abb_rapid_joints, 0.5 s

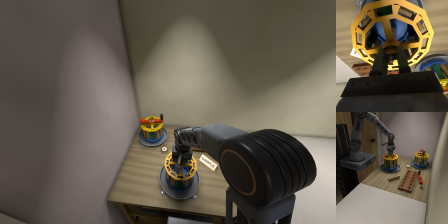R joints -25 13 121 0 46 23, 398 155 190, 0 0 -100, -2 100 0, 24. Torso joints 545. Base. Camera 27 177 769, 80 10 -59, 12 -99 0
MoveAbsJ [-24.5,13.0,121.1,0.1,46.2,23.5], vmax, fine, tool0;
g_MoveTo 23.7;
Set_torso [544.9];
Set_base [0.0,0.0,0.0];

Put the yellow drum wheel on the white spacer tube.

MoveAbsJ [-24.6,14.3,121.7,0.1,44.2,23.5], vmax, fine, tool0;
g_MoveTo 0.0;
